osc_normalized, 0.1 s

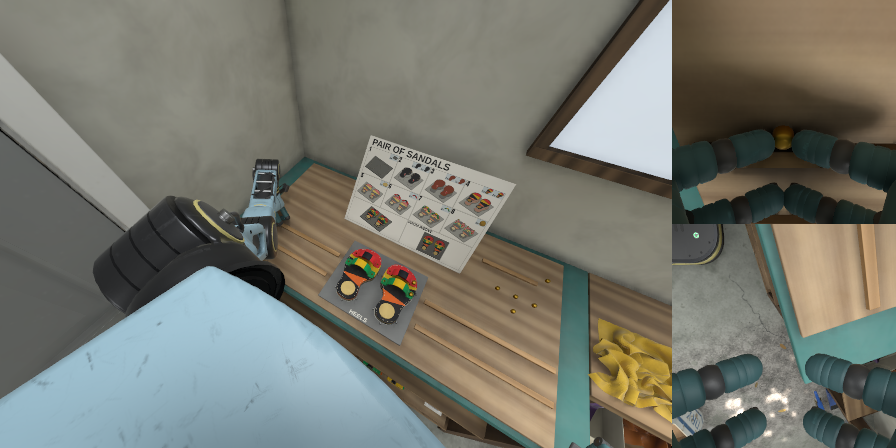R 343 -313 959, 17 1 -99, 99 -1 17, 22, tips 19 -19 109, 19 19 109, -19 19 109, -19 -18 109. L 299 603 860, -20 -5 -98, 26 -97 0, 8, tips 19 12 109, 19 -13 109, -19 -7 109, -19 7 109. Base. Head 47 53. Camera 104 54 1564, 41 44 -80, 73 -68 0

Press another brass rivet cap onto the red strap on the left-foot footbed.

[0.000, 0.000, 0.000, 0.000, 0.000, 0.000, 0.61, 0.000, 0.000, 0.000, 0.000, 0.000, 0.000, 0.000, 0.000, 0.000, 0.000, 0.000, 0.000, 0.000, 0.000, 0.000, 0.000, 0.000, 0.000, 0.96, 0.000, -0.014, -0.007, 0.000, 0.016, -0.009, 0.000, -0.006, -0.011, 0.000, 0.006, -0.011, 0.000, 0.000, 0.000, 0.000, 0.000]
